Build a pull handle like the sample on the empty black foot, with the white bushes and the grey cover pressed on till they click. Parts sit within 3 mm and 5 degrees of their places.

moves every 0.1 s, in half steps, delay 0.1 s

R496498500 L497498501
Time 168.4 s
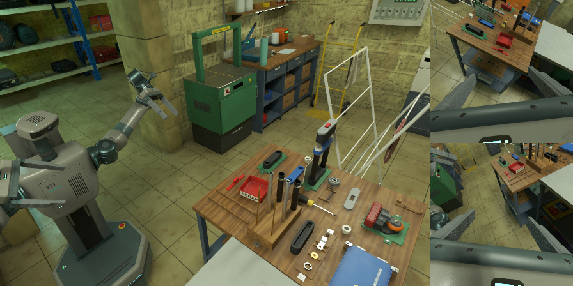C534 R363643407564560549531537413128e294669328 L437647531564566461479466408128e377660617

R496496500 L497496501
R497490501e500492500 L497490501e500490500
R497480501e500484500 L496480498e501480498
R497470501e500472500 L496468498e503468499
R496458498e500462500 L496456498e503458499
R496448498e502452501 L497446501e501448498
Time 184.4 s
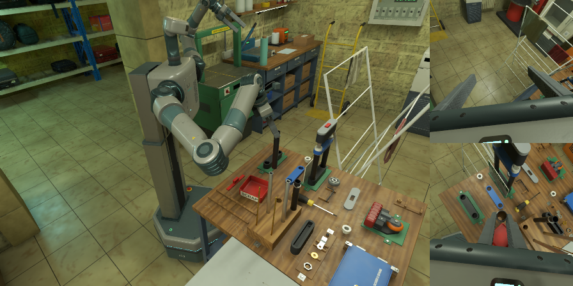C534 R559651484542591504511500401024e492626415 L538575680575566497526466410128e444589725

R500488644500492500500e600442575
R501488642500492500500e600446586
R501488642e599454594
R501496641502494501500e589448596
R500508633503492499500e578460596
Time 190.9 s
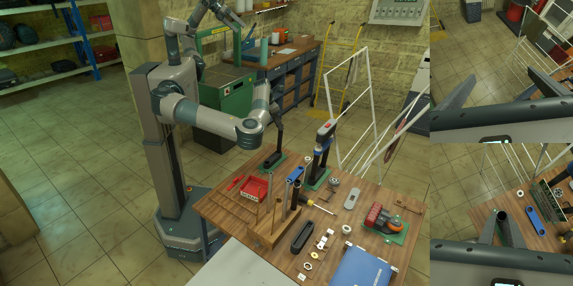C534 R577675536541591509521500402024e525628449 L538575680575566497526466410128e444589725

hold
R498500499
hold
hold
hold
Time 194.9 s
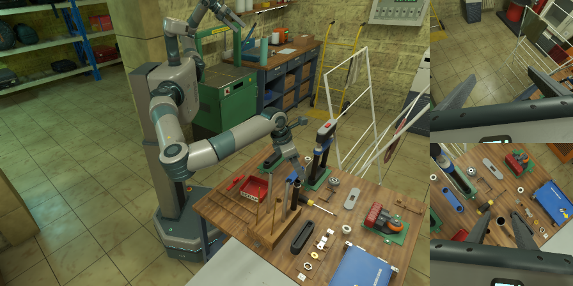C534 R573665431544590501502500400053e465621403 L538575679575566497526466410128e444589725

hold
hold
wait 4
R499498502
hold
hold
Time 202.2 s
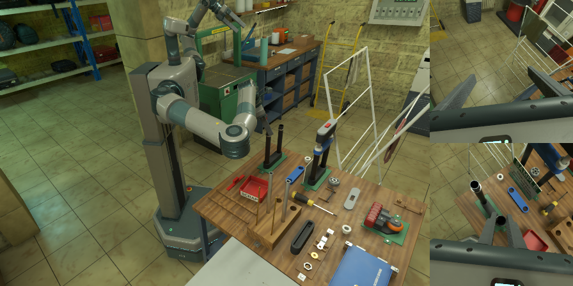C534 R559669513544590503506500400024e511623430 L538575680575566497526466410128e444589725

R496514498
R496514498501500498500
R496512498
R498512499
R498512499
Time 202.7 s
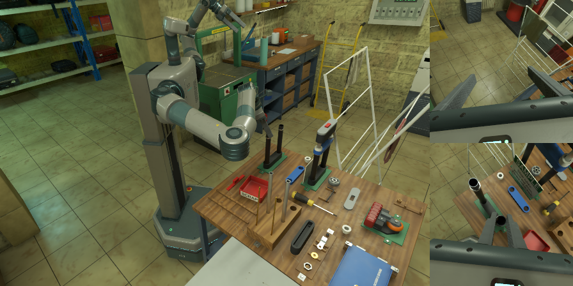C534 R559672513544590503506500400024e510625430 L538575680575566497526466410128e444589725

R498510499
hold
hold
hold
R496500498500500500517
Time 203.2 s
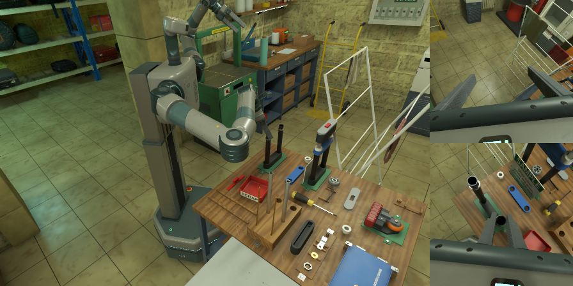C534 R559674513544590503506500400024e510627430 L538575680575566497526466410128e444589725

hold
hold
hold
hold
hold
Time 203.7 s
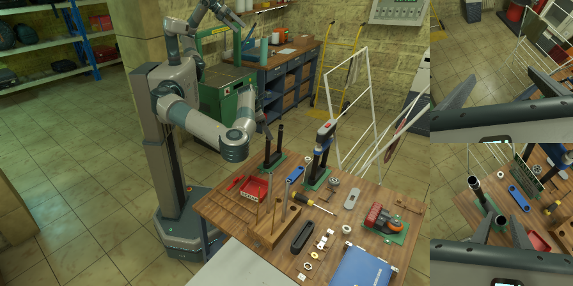C534 R559674513544590503506500400041e510627430 L538575680575566497526466410128e444589725

R499480497
R499458497500498500503
R507432494500488500500e496452489
R516422489500476500500
R539444471500466500500
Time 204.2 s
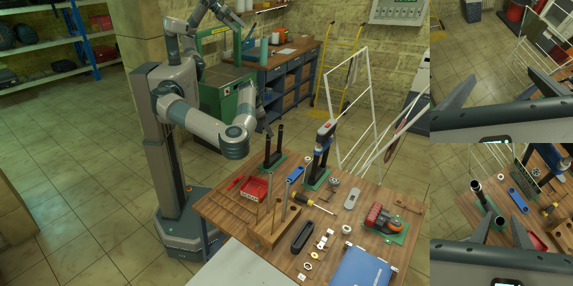C534 R560668513544590504509500400044e510624430 L538575680575566497526466410128e444589725

R560480454500462500505
R579518441500460500500
R590544435501460498500
R590562435501460498500
R587574438501458498504
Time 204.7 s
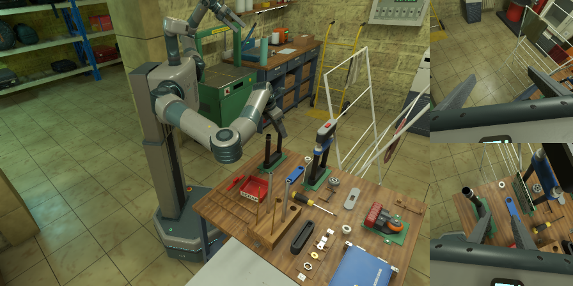C534 R574667504540590515535500406049e503622423 L538575680575566497526466410128e444589725

R575588444501458498500e482542492
R565600452501456498500
R549614463499456497500
R534624473499458497500
R517626486499460497500
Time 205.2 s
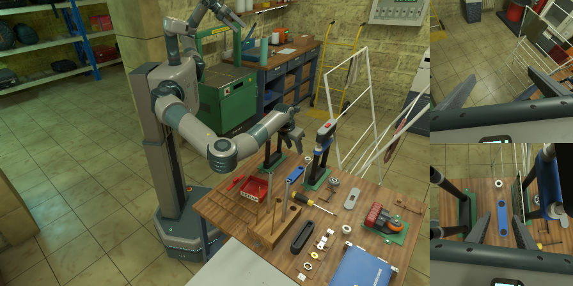C534 R588686494534590527561501421053e500631422 L538575680575566497526466410128e444589725

R507620494499464497500
R501602498501474498500
R496578498501484498500
R496546498
R496522498
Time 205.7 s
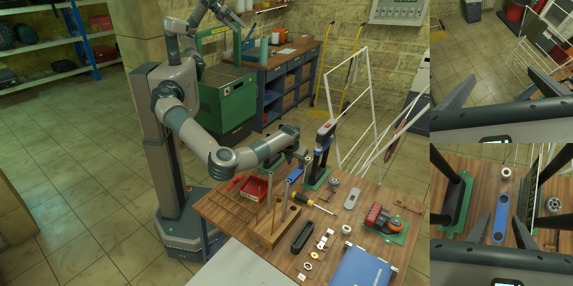C534 R589707493529590533575500434053e499642424 L538575680575566497526466410128e444589725

R498506499
hold
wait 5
R499498502
hold
hold
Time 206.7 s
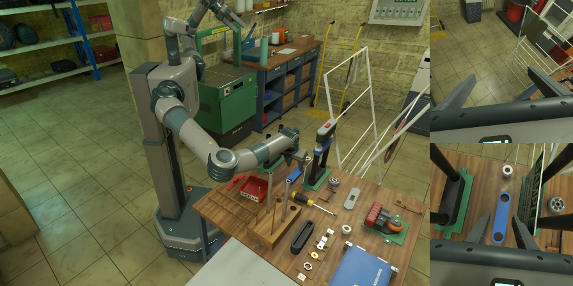C534 R589709493529590534576500435053e498644424 L538575680575566497526466410128e444589725

R498498499
hold
hold
R499512497500502500500
R500528496500504500500
R500550496500506500500
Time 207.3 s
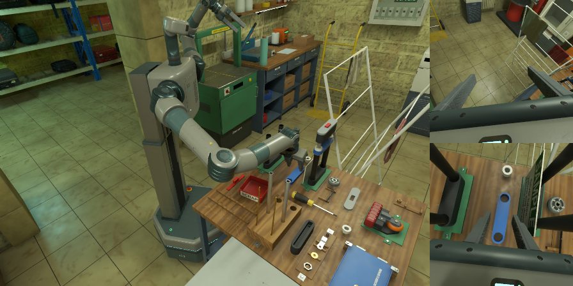C534 R590710493529590533575500434053e499644424 L538575680575566497526466410128e444589725

R500562496500506500500
R499560497
R499550497
R497532497
hold
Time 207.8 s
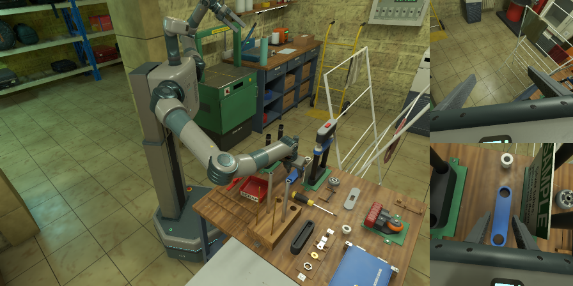C534 R590721493530590533573500432053e498649426 L538575680575566497526466410128e444589725

R496504498
hold
hold
R498498499500500500460
R498498499500500500460
R498498499500500500460
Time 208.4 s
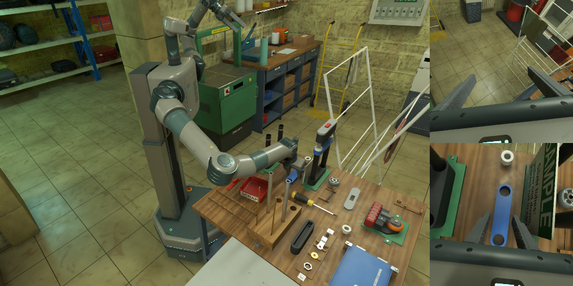C534 R590722493530590532573500432051e498650426 L538575680575566497526466410128e444589725

R498498499500500500490
R498498499500500500490
R498498499500500500490
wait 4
R498476499
R498450499e504470491
R495412502
R490386507
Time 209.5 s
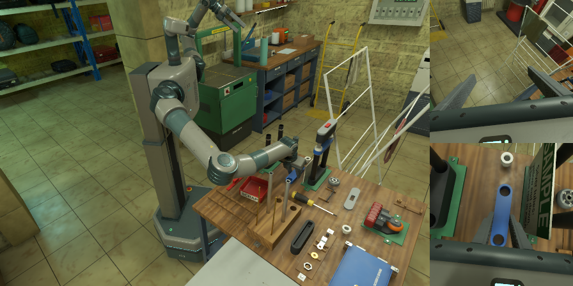C534 R590719493530590532573500432037e498649426 L538575680575566497526466410128e444589725

R484368517
R477360527
R467362540
R457366553
R448374562
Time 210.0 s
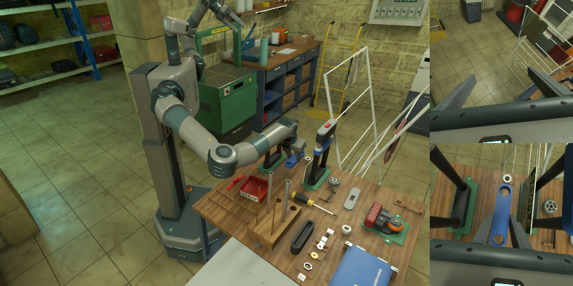C534 R587695497530590532573500432037e499637423 L538575680575566497526466410128e444589725

R443378569
R441380570e523440508
R440382572e528434515
R440382572
R440392572
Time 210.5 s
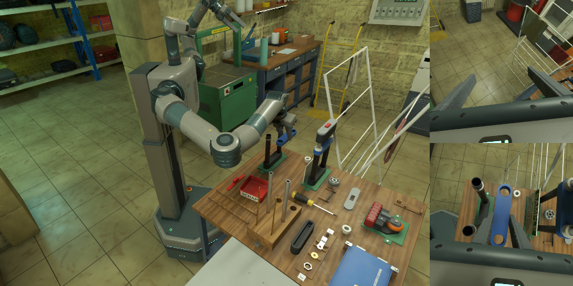C534 R577671510530590532573500432037e503625424 L538575680575566497526466410128e444589725

R445438565
R454494554
R469536535
R482552516
R491540505
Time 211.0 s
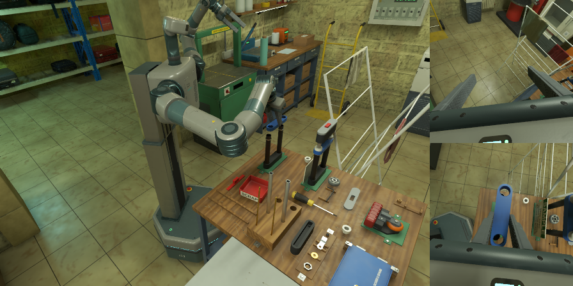C534 R567661522530590532573500432037e508619428 L538575680575566497526466410128e444589725

R496524500
hold
hold
hold
hold
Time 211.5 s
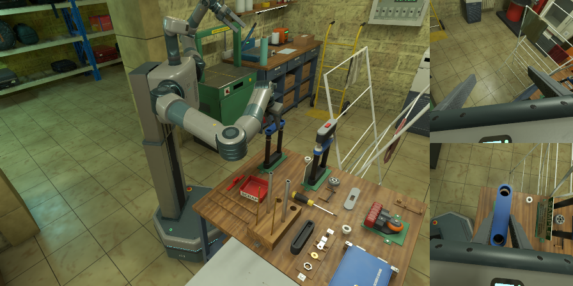C534 R566666523530590532573500432037e508623428 L538575680575566497526466410128e444589725

hold
R496502498
R496506498
R498508499
R498510499
R498510499
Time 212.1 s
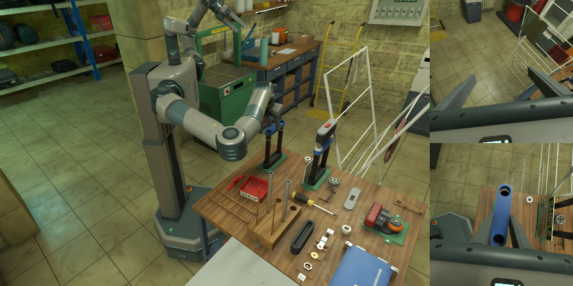C534 R566667523530590532573500432037e508623428 L538575680575566497526466410128e444589725

R498510499
R496510498
R496512498
R498498499
hold
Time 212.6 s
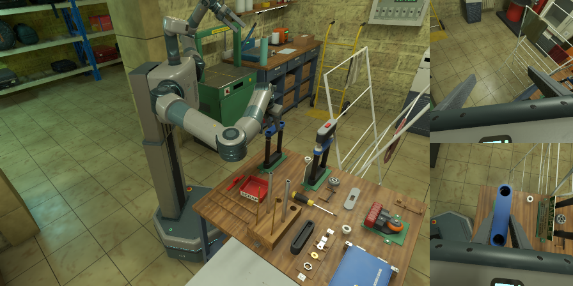C534 R566669523529590531573500432037e508624428 L538575680575566497526466410128e444589725

hold
hold
hold
hold
hold
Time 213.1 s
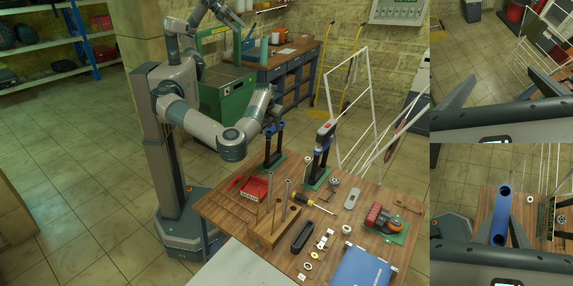C534 R567669523530590532573500432037e508624428 L538575680575566497526466410128e444589725

R497498497
R498498495
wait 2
R499498497
R500500500
R499500502
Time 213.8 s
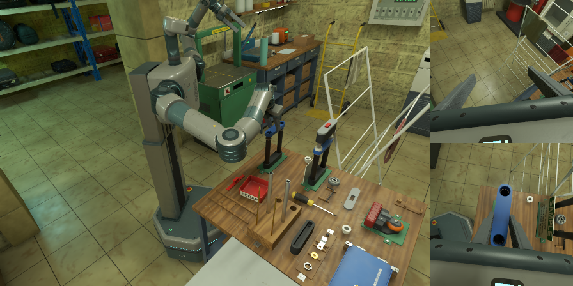C534 R567669523530590532573500432037e508624428 L538575680575566497526466410128e444589725

R497500503
hold
R494498499
R493500497
hold
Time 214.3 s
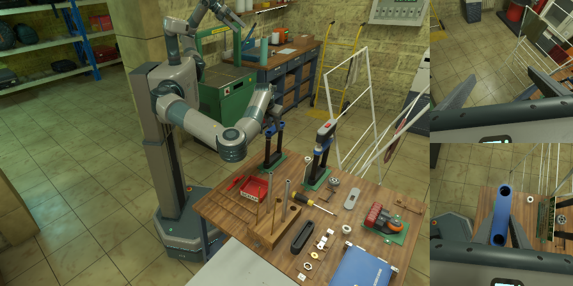C534 R567669524530590532573500432037e508625428 L538575680575566497526466410128e444589725

R495500496
R499498497
R501500498
R501504498
R498508499
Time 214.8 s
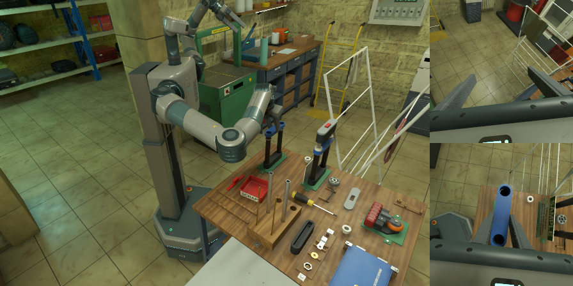C534 R566669523530590532573500432037e508625428 L538575680575566497526466410128e444589725

R498510499
R496510498
R496510498
R496512498
R496512498
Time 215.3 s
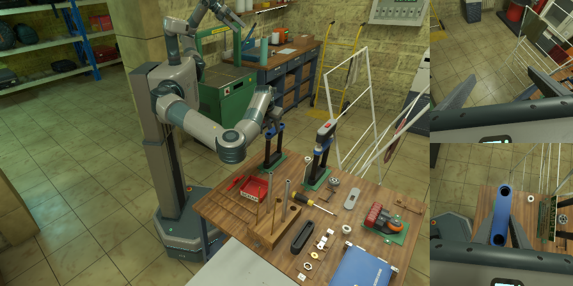C534 R567671523530590532573500432037e507626428 L538575680575566497526466410128e444589725

hold
R498504499
hold
hold
R498500499500500500517
hold
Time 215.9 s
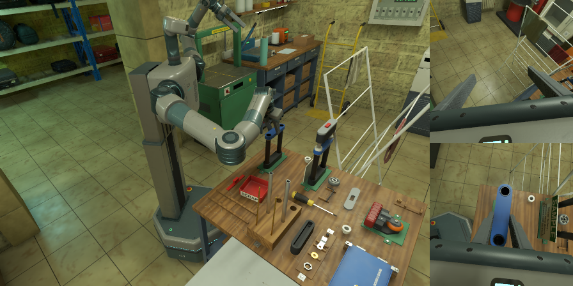C534 R567673523530590533573500432037e507627427 L538575680575566497526466410128e444589725

hold
hold
hold
hold
R497476497
R498452495500504500500
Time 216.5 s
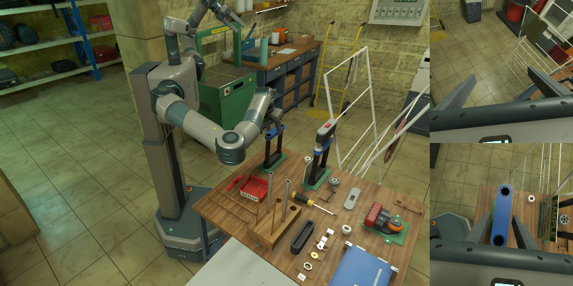C534 R567673523530590533573500432054e507627428 L538575680575566497526466410128e444589725

R502430486501516498500
R504426471499530497500
R511446441499542497500
R517476411499548497500
R522508385501550498500e446500454
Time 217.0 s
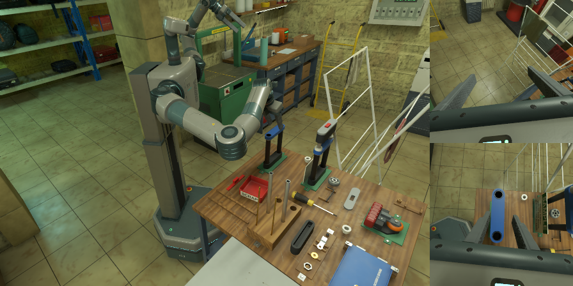C534 R568662520535589528564499423054e507621427 L538575680575566497526466410128e444589725

R525530369501550498500e435508449
R527542363501550498500
R529546360499552497497
R535546362499552497500
R539546362499552497500
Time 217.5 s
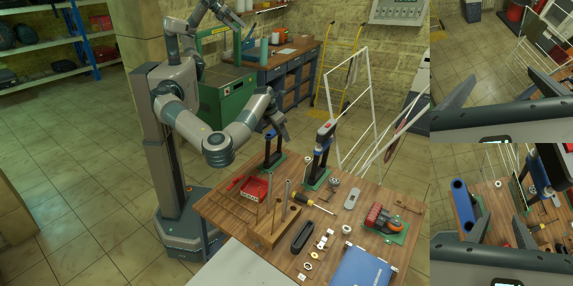C534 R573667495543589515534499406052e495622417 L538575680575566497526466410128e444589725

R545544363499550497500
R549544364499550497500
R554540367499550497500
R559540371499552497500
R563538372499552497500e508510506
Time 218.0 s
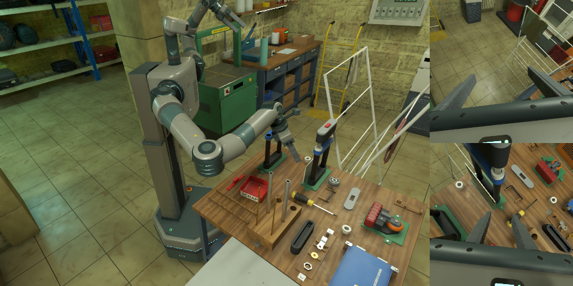C534 R582676468546589499500499400051e488627413 L538575680575566497526466410128e444589725

R566538374497552497497
R570534376497550497497
R573534379497550497500
R577534381500550496500
R577532381500552496500
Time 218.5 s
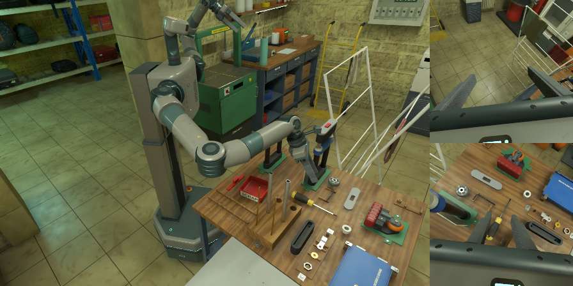C534 R596684443544588483465499406048e491630416 L538575680575566497526466410128e444589725

R578532383500552496500
R578532383497552497500
R573538388497550497500
R568544395497550497500
R555558415497550497500
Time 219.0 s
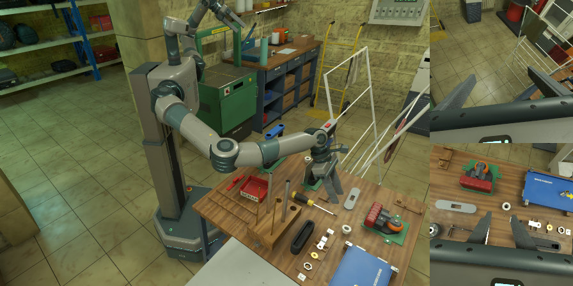C534 R612692419536588468435499424048e503633425 L538575680575566497526466410128e444589725

R539572436497546497500
R521576463497536497500
R508568482497522497500
R502546495499512497500
hold
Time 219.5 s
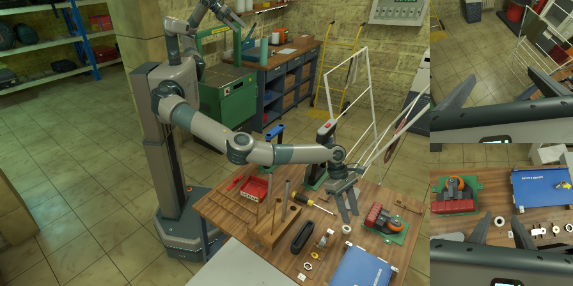C534 R619705407527587459416500445048e516637439 L538575680575566497526466410128e444589725

hold
R497502501
hold
hold
R498522499
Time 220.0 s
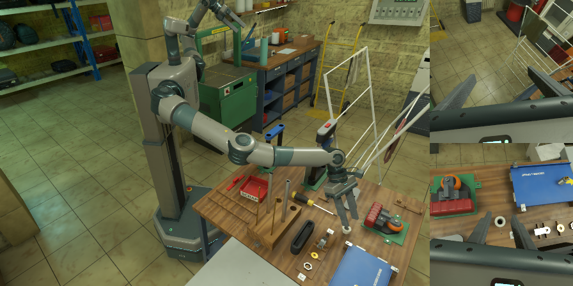C534 R620708407527587458415500447048e517639441 L538575680575566497526466410128e444589725

R498544499
R500562500499500502500
R500562500
R500544500
hold
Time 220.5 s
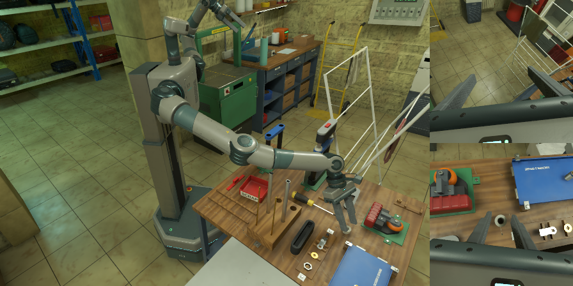C534 R620717407526587458415500447048e519643445 L538575680575566497526466410128e444589725

hold
hold
hold
hold
R496498500500500500460
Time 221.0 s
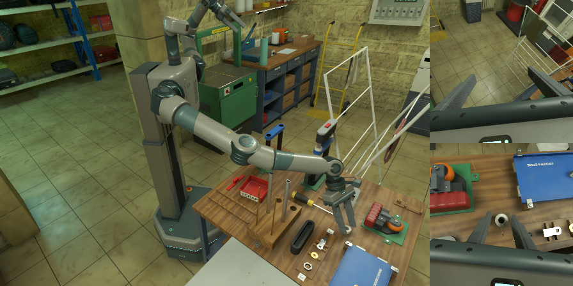C534 R620720407526587457415499447048e520644447 L538575680575566497526466410128e444589725

R496498500500500500460
R496498498500500500460
R496498498501500498490
R498498499501500498490
R498498499500500500490
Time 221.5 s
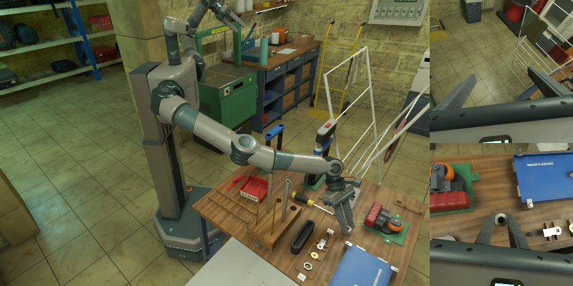C534 R620720407526587457415500447030e520644447 L538575680575566497526466410128e444589725

hold
hold
hold
hold
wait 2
R496476500501498498500
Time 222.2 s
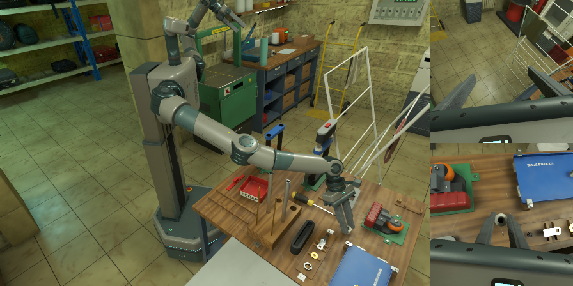C534 R620720407526587457415499447030e520644447 L538575680575566497526466410128e444589725

R496450500501496498500
R496412500500492500500
R493386506502488501500
R488368521502484501500
R477364538500482500500
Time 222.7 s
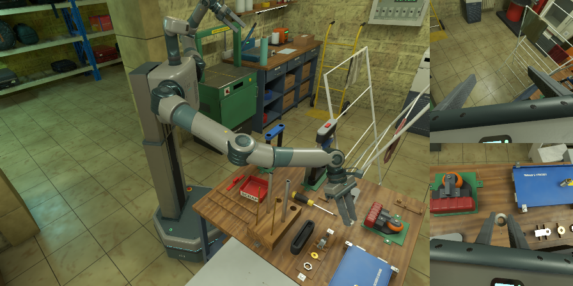C534 R620706407528587459418500443030e517639441 L538575680575566497526466410128e444589725

R464376563500482500500
R450394583500482500500
R439416604502482501500
R431436616502482501500
R426450623501482503500e468482468
